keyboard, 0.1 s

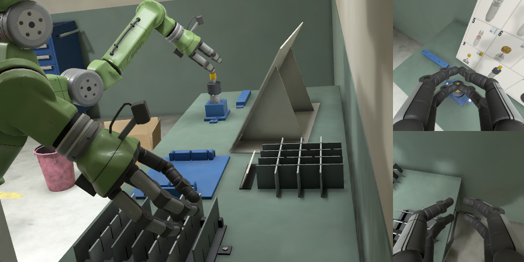R -57 302 572, 71 71 -2, -2 0 -100, 17, tips 18 -16 146, 18 17 146, -18 17 146, -18 -17 146. L 19 298 1505, 66 71 24, 33 0 -94, 0, tips 18 6 145, 18 -7 146, -18 -8 145, -18 6 145. Base. Camera 469, -4 32 95, 99 12 0

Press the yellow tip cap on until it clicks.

L> r1
